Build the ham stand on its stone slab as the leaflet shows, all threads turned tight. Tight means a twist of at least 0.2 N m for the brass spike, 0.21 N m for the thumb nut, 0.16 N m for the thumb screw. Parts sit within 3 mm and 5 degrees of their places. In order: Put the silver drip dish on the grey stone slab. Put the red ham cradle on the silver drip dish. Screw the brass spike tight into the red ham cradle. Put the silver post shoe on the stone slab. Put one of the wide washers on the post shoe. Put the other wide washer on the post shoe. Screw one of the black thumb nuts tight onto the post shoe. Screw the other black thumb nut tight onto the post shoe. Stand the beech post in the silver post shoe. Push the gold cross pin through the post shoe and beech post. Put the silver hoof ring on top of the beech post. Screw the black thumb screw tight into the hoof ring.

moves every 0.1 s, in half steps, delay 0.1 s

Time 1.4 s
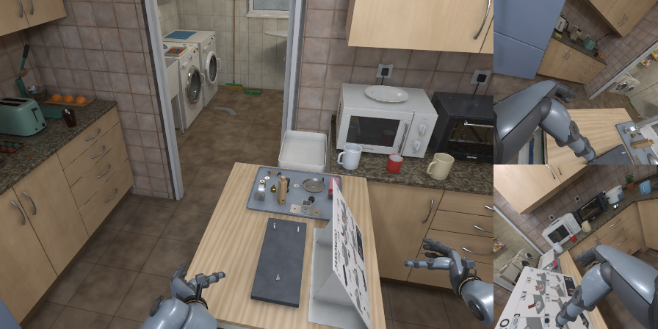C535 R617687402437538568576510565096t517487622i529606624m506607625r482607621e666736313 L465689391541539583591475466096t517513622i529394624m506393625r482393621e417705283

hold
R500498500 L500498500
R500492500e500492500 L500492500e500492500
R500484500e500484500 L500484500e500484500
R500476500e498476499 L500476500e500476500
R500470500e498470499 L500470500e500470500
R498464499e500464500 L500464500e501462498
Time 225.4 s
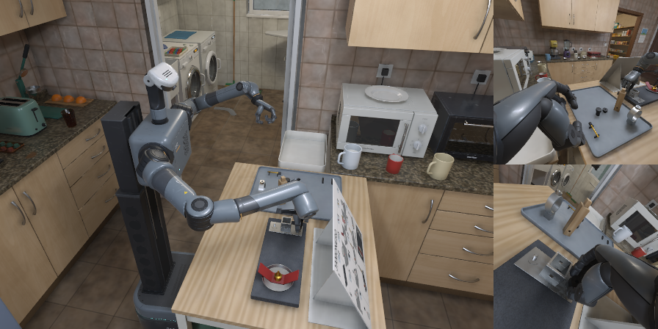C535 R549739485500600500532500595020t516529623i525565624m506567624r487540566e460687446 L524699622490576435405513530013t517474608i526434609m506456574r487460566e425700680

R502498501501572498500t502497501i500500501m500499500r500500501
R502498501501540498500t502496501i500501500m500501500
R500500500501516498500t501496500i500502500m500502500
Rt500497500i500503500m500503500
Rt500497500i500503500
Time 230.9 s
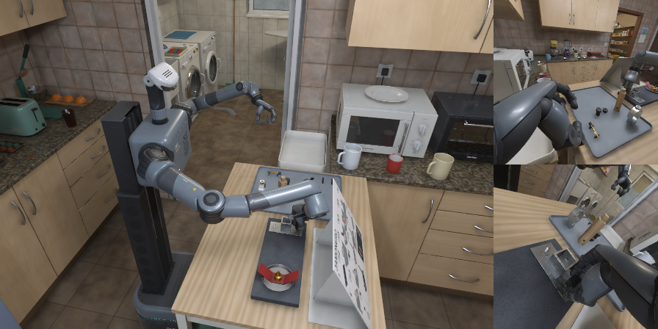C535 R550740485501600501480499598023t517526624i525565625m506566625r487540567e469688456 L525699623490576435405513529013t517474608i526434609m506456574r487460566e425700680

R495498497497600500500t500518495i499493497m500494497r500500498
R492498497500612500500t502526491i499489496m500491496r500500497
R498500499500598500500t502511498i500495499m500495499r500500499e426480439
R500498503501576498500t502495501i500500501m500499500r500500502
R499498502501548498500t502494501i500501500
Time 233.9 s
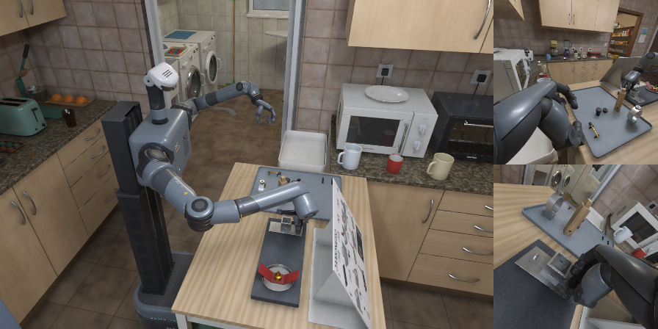C535 R549740485501600500510500599026t517525624i525568624m506568624r487540566e460687446 L524699623490576435405513530013t517474608i526434609m506456574r487460566e425700680

R500500503500480500500t503532487i499484495m500484494e518496520
R499498502497566500500t503534486i499484495m500484494r500500497
R497498500497606500500t503534485m500486495r500500497e415494412
R497500500500612500500t503528489i499488496m500488495
R499500502501602498500t503510497i500495499m500495498r500500501
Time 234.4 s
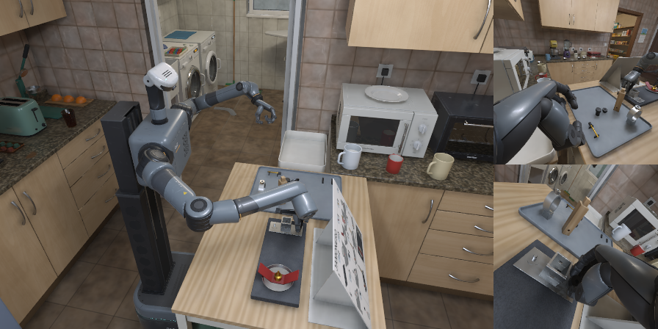C535 R549739485500600500534500594018t515531623i525564624m506566624r487540562e460687446 L524699622490576435405513530013t517474608i526434609m506456574r487460566e425700680

R502500501500592500500t502499500i500500499m500499499
R502500501500570500500t502498500i500501500m500500499e469478478
R500500500501508498500t501498500i500502500m500501500
R498500499500448497500t501498500i500503500m500502500
R500500497498416499500e543532532
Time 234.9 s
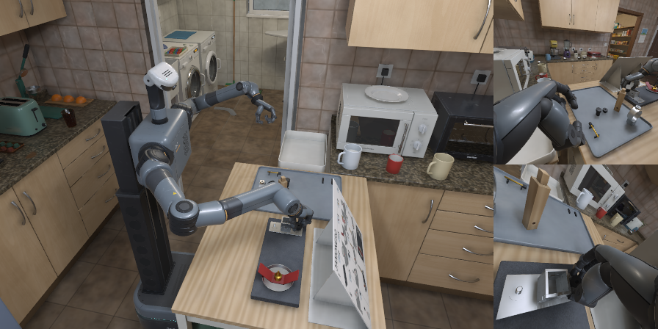C535 R549740485500600501572499569023t516527623i525566624m506567624r487540563e449683437 L524699623490576435405513530013t517474608i526434609m506456574r487460566e425700680

R501498498500398500500
R501500498502388501500t500505500i500497500m500496500r500500503
R503498500500382500500i500497501
R502498501500418500500m500499500
R499498502499508502500t500503499i500500499m500499500
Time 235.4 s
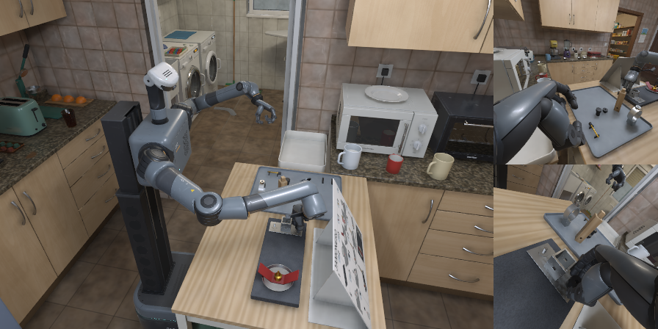C535 R550740485501600501485499599022t517527624i525565625m506566624r487540566e467688453 L524699622490576435405513530013t517474608i526434609m506456574r487460566e425700680

R497500500497582500500t501517495i500494498m500494498r500500499e432502423
R494500498497610500500t503530489i499488496m500488495r500500497
R496500499500612500500t503521494i499491498m500492497r500500498
R498500503500602500500t502502500i500498500m500499500r500500501
R499498504500592500500t501495501i500501500m500502500
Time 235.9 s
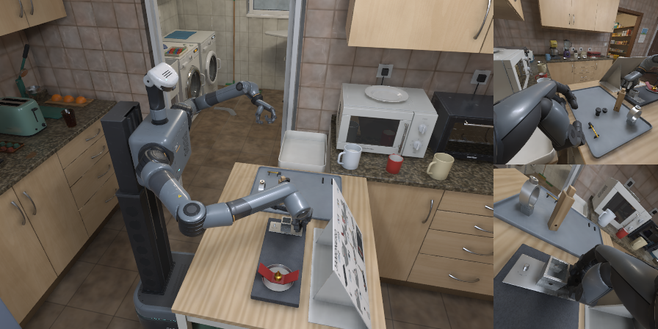C535 R550740485500600500556500583019t515530623i525566624m506565624r487540564e455687442 L524699622490576435405513530013t517474608i526434609m506456574r487460566e425700680

Rt501495501i500501500m500503500
R498500499501482498500t501496500i500502500m500503500
R498502499501432498500t501497500i500502500m500502500
R501500498500408500500t501497500i500502500
R500500500500394500500t501503500i500499500r500500501
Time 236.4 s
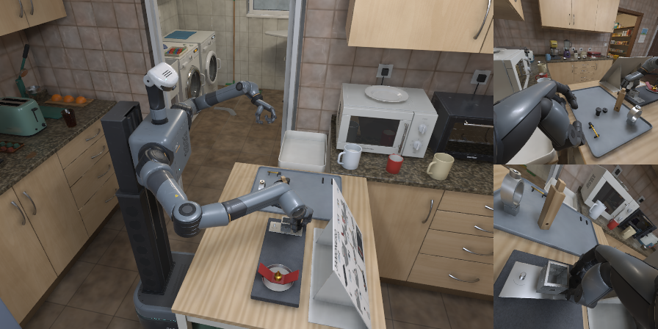C535 R549740485500600500554500584028t516524624i525568624m506569624r487540566e451686439 L524699622490576435405513530013t517474608i526434609m506456574r487460566e425700680

R502498501501386498500t501507500i500496500m500496500
R503498500500388500500e596486603
R500498500499452502500i500496500m500496500
R499498502497544500500t499503499i500499500m500499500
R496500499497600500500t500517495i500494498m500495498r500500498
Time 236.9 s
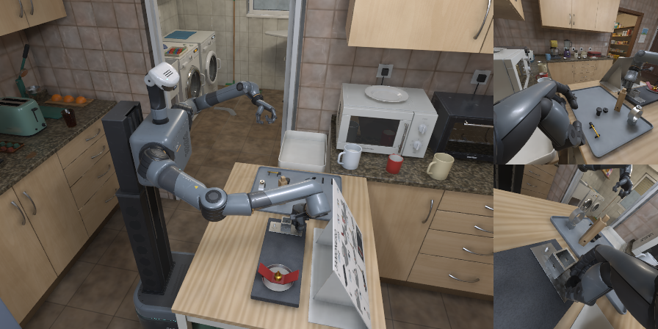C535 R550740485500600500488500599022t518526624i525564625m506565624r487540567e470687457 L525700623490575435405513529013t517474608i526434609m506456574r487460566e425700680

R494500498498614499500t503527491i499490496m500491496r500500497
R497500500501598498500t503511497i500495498m500496498r500500499e429482438
R498498503501576498500t502496501i500499500m500499500r500500502
R498498503500548500500t502495501i500500501m500501500
Rt501495501i500501500m500502500
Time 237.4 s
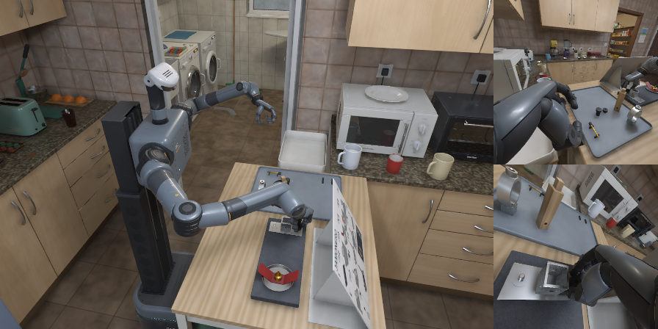C535 R549740485500600500566500575022t516527624i525565624m506566624r487540566e451685439 L525699623490575435405513530013t517474608i526434609m506456574r487460566e425700680

Rt501496500i500503500m500502500
Rt500496500i500504500m500503500
Rt500497500m500503500
Rt500498500
R501500498500478500500t500500499i500501500m500501500
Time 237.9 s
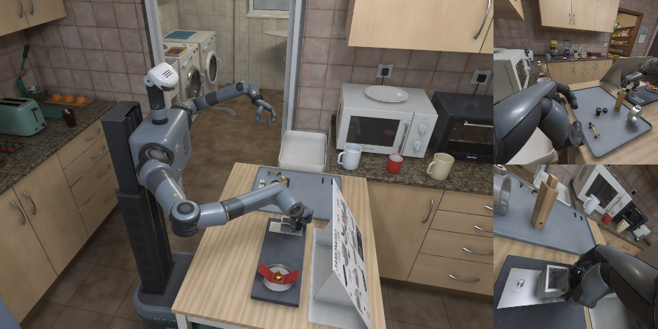C535 R549739485500600500569500572032t517522624i526569625m506570624r487540567e450684438 L524699623490576435405513530013t517474608i526434609m506456574r487460566e425700680

R501500498500440500500t500501500m500499500
R503500500500414500500t500502500m500499500
R503500500500406500500
R502498501500404500500t500506500i499494500m500496501
R502498501500402500500t500506500m500496501
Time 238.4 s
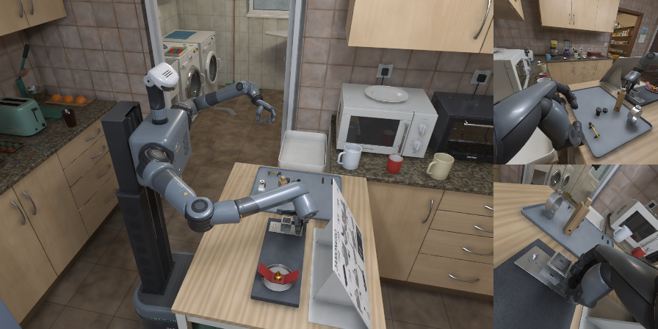C535 R550740484501600500513500599030t517523624i526570625m506570624r487540567e460688447 L525699622490576435405513530013t517474608i526434609m506456574r487460566e425700680

R499498502500450500500t500506500i499494500m500495500e546486549
R499500502499536502500t500503499i500498499m500498499
R497500498499594502500t501515496i500494498m500494497r500500498
R494500498500610500500t502524492i499490496m500491496r500500497
R497498500500608500500t502512497i499494498m500495498r500500499
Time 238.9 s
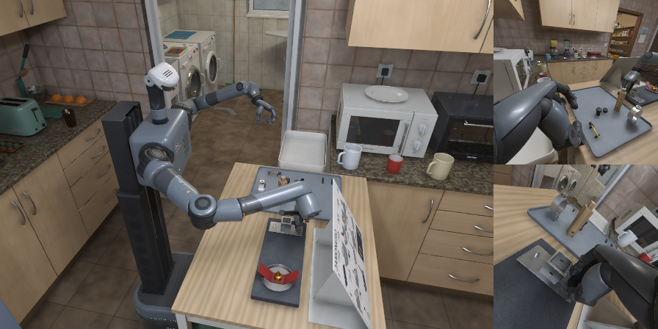C535 R550740485500600500524500597020t516529623i525565625m506565624r487540566e463687448 L524699623490576435405513530013t517474608i526434609m506456574r487460566e425700680

R499498502500596500500t501498501i500499500m500499500r500500502
R500498503501586498500t501495501i500500501m500501500e457470468
R499498502501542498500t501495500i500501500m500502500
R498500499501474498500t501496500i500502500m500502500
R500500497500430500500t501496500i500503500m500503500
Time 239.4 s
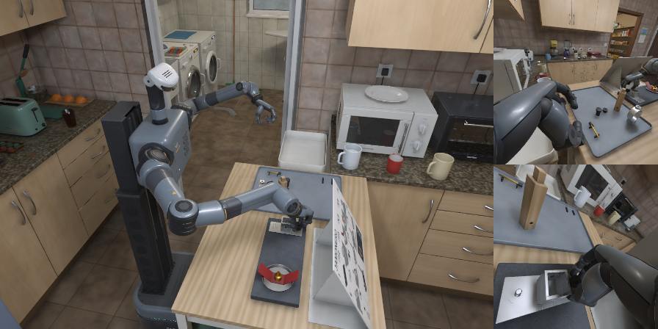C535 R549739485500600500576500565025t516525624i525566625m506567625r487540567e449682437 L524699623490575435405513530013t517474608i526434609m506456574r487460566e425700680

R501500498500408500500t501496500i500504500m500504500
R500500500500396500500t500504500i500498500m500501500
R502498501501388498500t500508500i499494500
R502498501500386500500
R502498501499452502500t500502499i500498499m500499500e539492549
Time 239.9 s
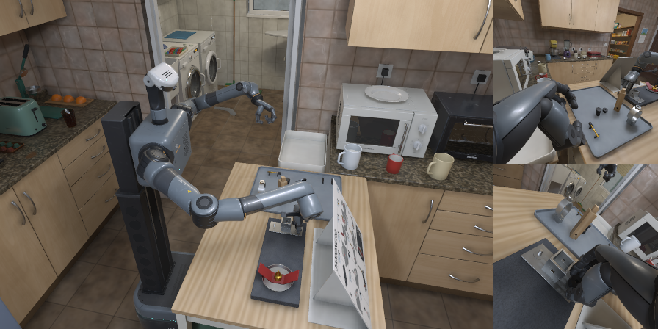C535 R549740485501600501496499600024t517527624i525565625m506570625r487540567e464687450 L524699622490576435405513530013t517474608i526434609m506456574r487460566e425700680

R500498500497546500500t501512496i499493497m500494498r500500498
R497500498497600500500t502527491i499489496m500488496r500500497
R494498498500612500500t503530489i499487496m500488495e410486416
R497498500501604498500t503512497i499493498m500497499r500499500
R500498503500594500500t502496501i500499500m500503501r500500502
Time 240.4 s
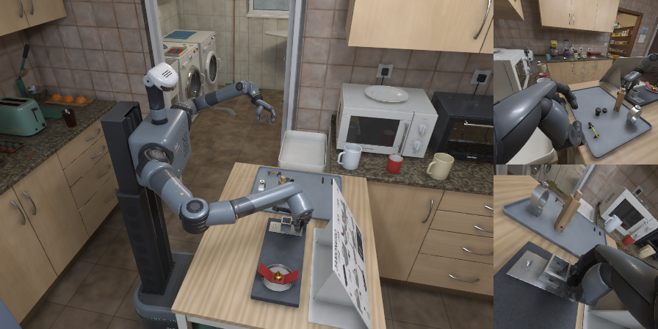C535 R549740485500600500547500588018t515531623i525565625m506566623r487540564e457686443 L524699622490576435405513530013t517474608i526434609m506456574r487460566e425700680

R500498503500582500500t502495501i500500499m500503501
R499500502500528497500t502495501i500501500m500504501
R500500497500462497500t501497500i500502500m500503500
R500500497500424500500m500501500
R503498500500402500500i500501500e557534547
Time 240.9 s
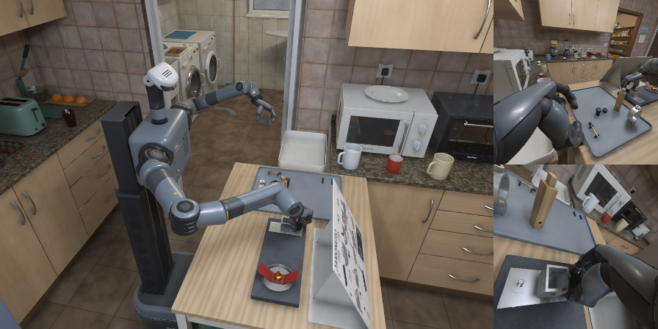C535 R549740485500600500565500576028t517524624i525567625m506570624r487541566e450683438 L524699623490576435405513530013t517474608i526434609m506456574r487460566e425700680

R502500501500390500500t500505500i500497500m500498500
R500500500500384500500t500507500i500499500m500496500
R502498501500398500500m500496500
R502498501499478502500t500501500i500501500m500496500
R499498502499566502500t500507498i500497499m500498499e447500439
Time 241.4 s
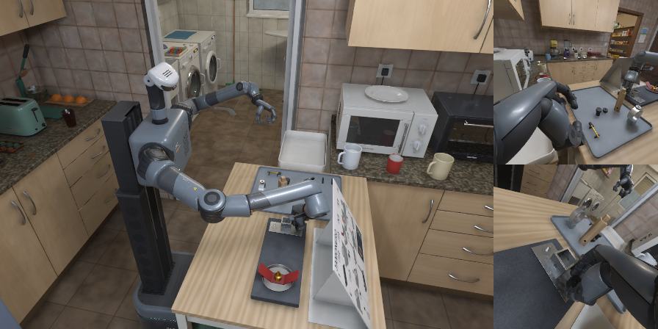C535 R550740485501600501481499598023t517526624i525567625m506566624r487541566e469688456 L525699623490576435405513530013t517474608i526434609m506456574r487460566e425700680

R494500498499606502500t501522493i499490497m500494497r500500498
R494500498500612500500t503528490i499487496m500491496r500500497
R496498502500604500500t504519494i499491498m500494498r500500498
R498498503500594500500t503505498i500498499m500500499r500500501
R499498504500566500500t503495500i500503500m500504501r500500503e467478477
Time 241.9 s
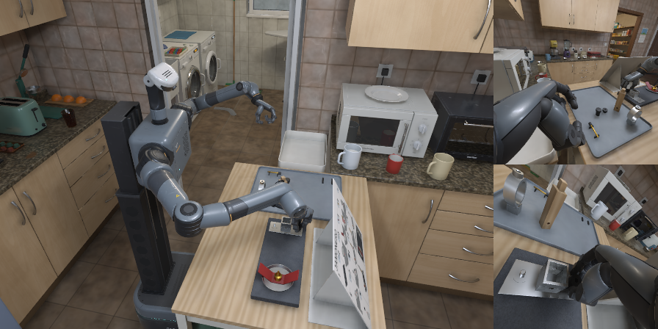C535 R550740485500600500566500575019t514530623i525566625m506565624r487541564e452686440 L524699622490576435405513530013t517474608i526434609m506456574r487460566e425700680

R498498503501502498500t503493500i500504500m500505501
R499498502501444498500t503494501m500504501
R501500498500412500500t502495501
R503500500500398500500t500499500
R503500500500388500500t499506500i500496500m500495500
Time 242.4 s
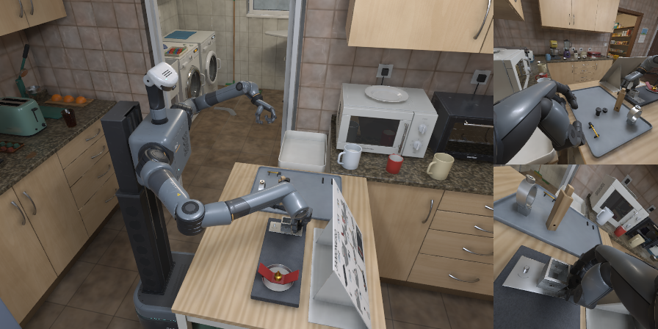C535 R549740485500600500543500590032t518522624i526570625m506571625r487541567e454686441 L524699623490576435405513530013t517474608i526434609m506456574r487460566e425700680

R503500500500384500500
R500498500500426500500i500495500m500495500
R499498502499518502500t500504500i500495500m500499500e485494483
R498498499497588500500t501511497i500496499m500496498r500500499
R494500498498610499500t502524492i499491497m500490496r500500497
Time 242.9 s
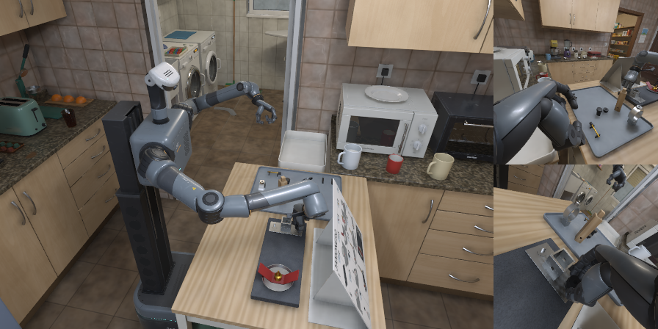C535 R550740485500600500502500600023t516526624i525565625m506565625r487541567e468687454 L525700623490575435405513529013t517474608i526434609m506456574r487460566e425700680

R496500499500604500500t502515496i500494498m500494498r500500498
R498498503500584500500t501499501i500498500m500500501r500500501e446474455
R498498503500556500500t501495501i500500501m500502500
R499498502501528498500t502495501i500501500m500502500
Rt501496500i500502500m500503500
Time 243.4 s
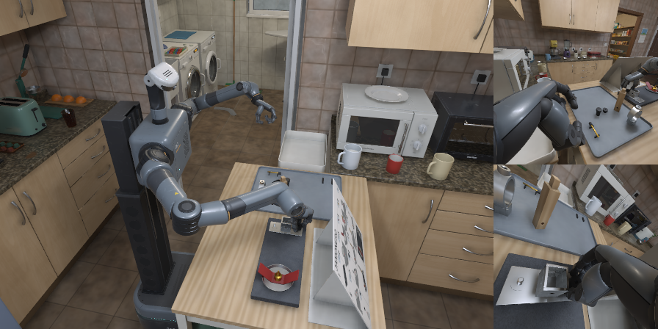C535 R549739485500600501568500573024t516526624i525566625m506566625r487541566e451684439 L524699623490575435405513530013t517474608i526434609m506456574r487460566e425700680

R500502497t501496500i500503500m500503500
Ri500503500m500503500
Rt500499500i500503500
R500498500500498500500t500501500
R500498500500470500500
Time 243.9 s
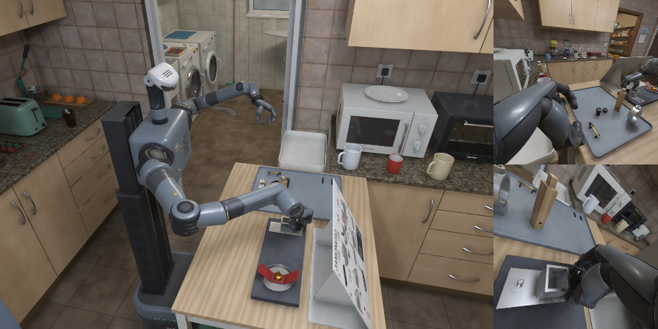C535 R549740485501600501569499572032t517521624i526570625m506570625r487541566e450683438 L524699623490576435405513530013t517474608i526434609m506456574r487460566e425700680

R500498500498432499500
R501498498500410500500t500501500
R503500500500404500500t500504500i500498500m500499500
R502498501500404500500t500507500i499494500m500495500
R499498502499406502500t500507500i499494500
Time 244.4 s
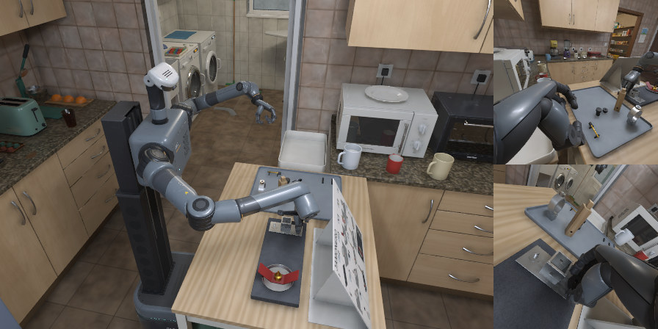C535 R550740485501600500509500600028t517525624i526569625m506570625r487541566e461687447 L525699623490576435405513530013t517474608i526434609m506456574r487460566e425700680

R499498502499466502500i500495500m500495500e531494536
R499500502499552502500t500508498i500495499m500497499
R496500499499602502500t501521493i499491497m500493497r500500497e415496409
R496500499500612500500t502525491i499489496m500492496
R499500502500604500500t502510498i500495499m500496499r500500499
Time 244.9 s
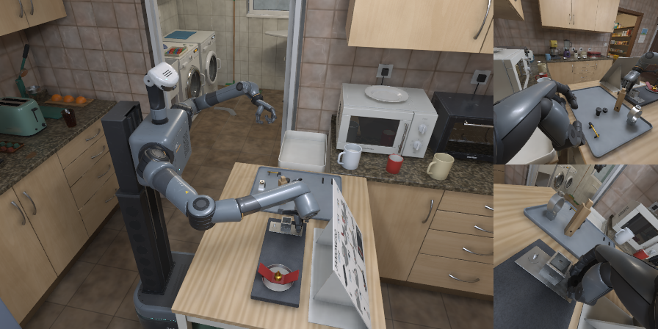C535 R550740485500600500529500596019t515530624i525565625m506565624r487541565e461687447 L524699622490576435405513530013t517474608i526434609m506456574r487460566e425700680

R500500503500594500500t502496501i500499500m500499500r500500502
R500500503501582498500t502496501i500501500m500501500
R497500500501528498500t501496501e484484489
R498500499500462500500t501497500i500503500m500502500
R500500500498424499500t502495500i500503500m500503500e539526527
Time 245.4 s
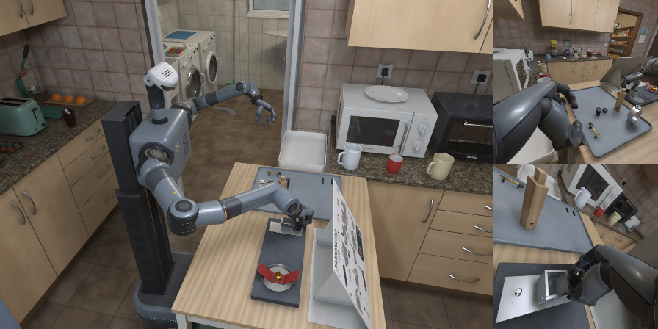C535 R549739485500600500575500566025t516525625i525566625m506567625r487541566e449682437 L524699623490576435405513530013t517474608i526434609m506456574r487460566e425700680

R500500500500404500500i500505500m500505500
R500500497500390500500t500508499i500495499m500501500
R503498500501382498500t500510498i500495499m500497499
R502498501500398500500t501519495i499490498m500491498r500500498
R500498503499480502500t500501500i500501500m500496500r500500501
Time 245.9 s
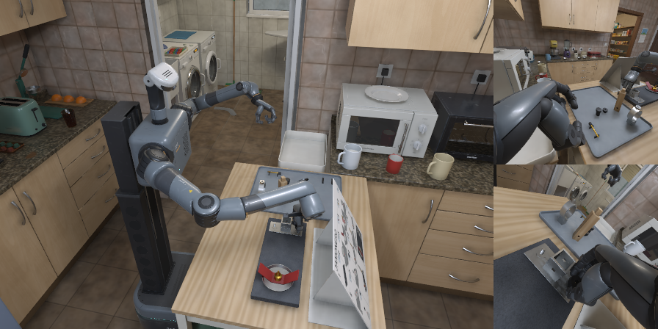C535 R549740485501600501490499600022t517528624i525565624m506568624r487541566e465688451 L524699622490576435405513530013t517474608i526434609m506456574r487460566e425700680

R499498502499566502500t499501500i500499500m500501501
R497498500498606499500t500516496i500494499m500497499r500500499e414500411
R496500499500612500500t502520494i499492498m500494497
R499500502500604500500t502506499i500497499m500497499r500500499
R500500503500594500500t502496501i500500499m500499500r500500501
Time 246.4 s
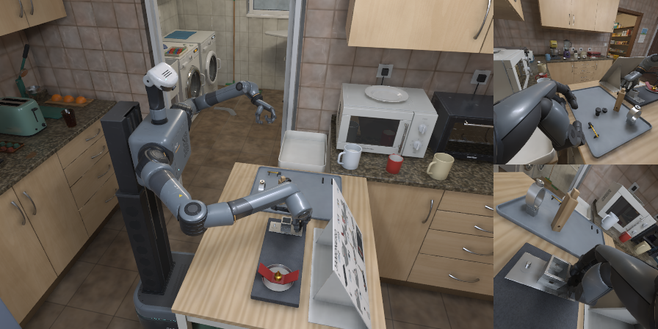C535 R549740485500600500552500586019t516530623i525566625m506566624r487541565e456688443 L524699622490576435405513530013t517474608i526434609m506456574r487460566e425700680

R500498503501568498500t502495501i500501500m500501500e470476477
R499500502501502498500t501496500i500502500m500502500
R498500499500444500500t501497500i500503500m500503500
R500500497500412500500t501497500
R501498498501398498500
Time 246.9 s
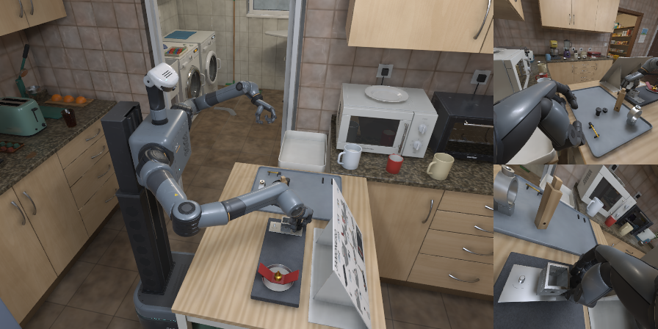C535 R549740485500600500559500581028t517524624i525568624m506569624r487541566e451685439 L524699623490576435405513530013t517474608i526434609m506456574r487460566e425701680

R502498501501390498500t500507499i500496500m500496500r500500501
R503498500500384500500i500496500
R502498501499426502500i500496500m500496500
R499500502497518500500i500499500m500498499e490494483
R497500500496588499500t500518495i500494498m500494497r500500498
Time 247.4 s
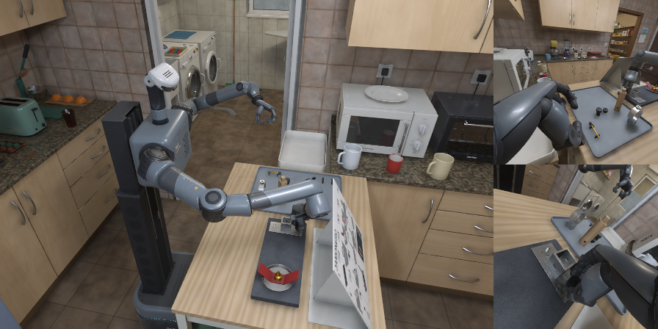C535 R550740485500600501484499599022t518526624i525565624m506565624r487541567e470688457 L525700623490576435405513530013t517474608i526434609m506456574r487460566e425700680

R494500498498610499500t502530489i499488496m500488495r500500497
R497500500501608498500t503519494i499492497m500493497r500500499
R500500503500598500500t502500500i500499500m500499500r500500501e433470449
R500500503500588500500t502495501i500501500m500501500r500500502
R499500502t502495500i500502500m500502500
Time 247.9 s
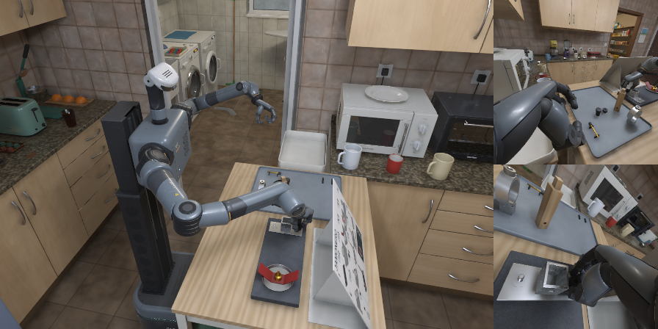C535 R550739485500600500570500571021t516528623i525566624m506565624r487541565e451685439 L524699623490576435405513530013t517474608i526434609m506456574r487460566e425700680

R498500499501482498500t501496500i500502500m500503500
R498500499500434500500i500503500
R500500500500410500500
R500500500500396500500t500501500m500502501
R503498500501388498500t500506500i500497500
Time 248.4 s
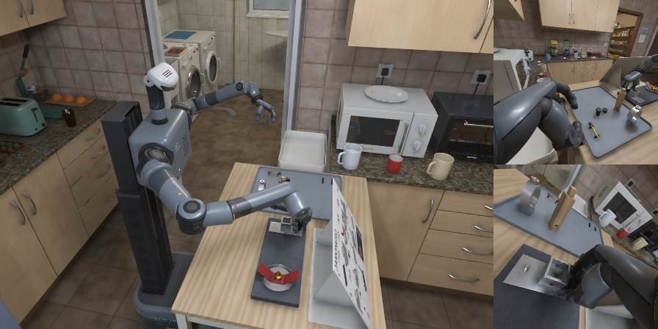C535 R549740485500600500539500592029t517523623i526569624m506569624r487541566e455685441 L524699623490576435405513530013t517474608i526434609m506456574r487460566e425700680

R503498500501384498500
R500498500500444500500t500505500i500497500
R499498502499536502500t500499500i500496500e471494465
R497500500497596500500t500508498i500498500m500496499
R494500498497612500500t501521494i499493498m500490497r500500498
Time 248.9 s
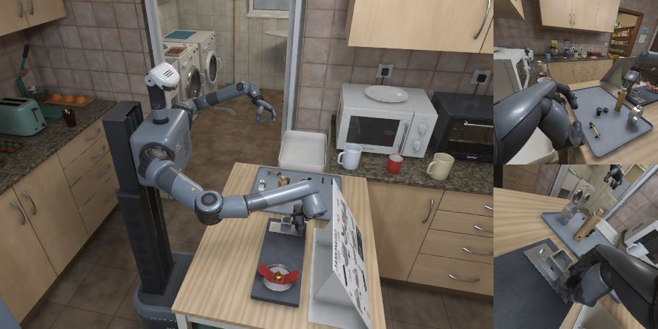C535 R550740485500600500506500600025t517526624i525565624m506570625r487541566e467687453 L525700623490575435405513530013t517474608i526434609m506456574r487460566e425700680

R496500499500600500500t501510498i500497499m500496499r500500499
R500500503501578498500t501496501i500499500m500503501r500500501
R502498504501550498500t502494501i500501500m500504501r500500501e472478478
R499500502501524498500t502495501m500505501
Rt501497500i500502500m500503500
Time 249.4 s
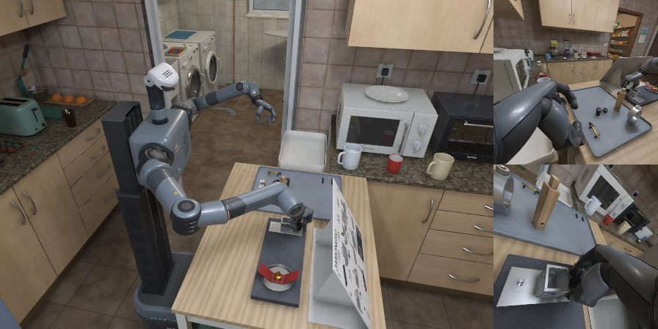C535 R549739485500600501569499573026t517525624i525566625m506570625r487541566e450683438 L524699623490575435405513530013t517474608i526434609m506456574r487460566e425700680

R501500498t500498500i500503500m500500499
Rm500498500
R500500500500478500500i500502500
R500500500497442500500m500499500
R501500498500416500500i500501500
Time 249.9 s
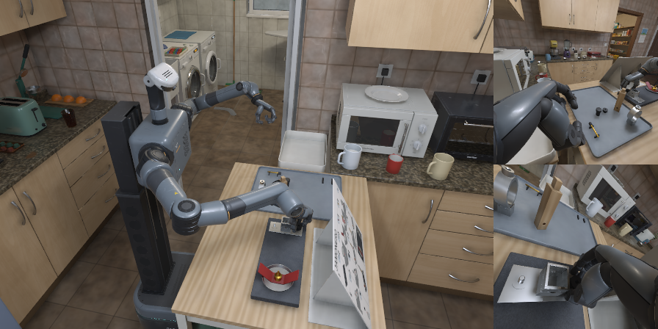C535 R549740485501600500561499580030t517523624i526569625m506570625r487541566e451683439 L524699623490576435405513530013t517474608i526434609m506456574r487460566e425700680

R503500500502408501500t500501500
R501500498500404500500t500507499i500495500m500495500
R502498501500402500500i500495500
Rt500506500i500495500m500495500
R499500502499528502500t500503499i500498499m500498499e481494475
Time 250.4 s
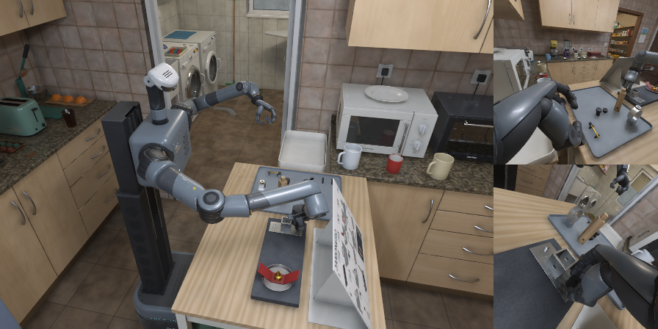C535 R550740485501600501481499598023t517527624i525566625m506566625r487541566e469687455 L524699623490576435405513530013t517474608i526434609m506456574r487460566e425700680

R497500498497590500500t501517495i499493498m500493497r500500498
R494500498498610499500t502529489i499488496m500489495r500500497
R497500500500608500500t502517495i499492498m500493497r500500499
R499500502500598500500t501500501i500499500m500499500r500500501e435474450
R499500502500588500500t501496501i500501500m500501500r500500502
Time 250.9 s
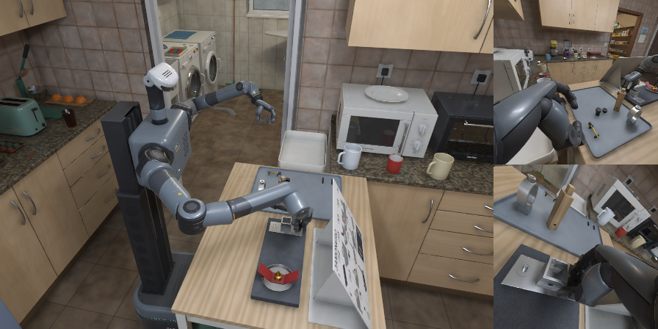C535 R550740485500600500557500582019t516529623i525565624m506564624r487541564e455685441 L524699622490576435405513530013t517474608i526434609m506456574r487460566e425700680

R499500502501548498500t501496501i500502500m500502500
R498502499501482498500t501496500i500502500m500502500
R498500499500434500500t501496500i500503500m500502500
R500498500500408500500t501497500m500502500e550536540
R502498501500392500500t500504500i500499500r500499501
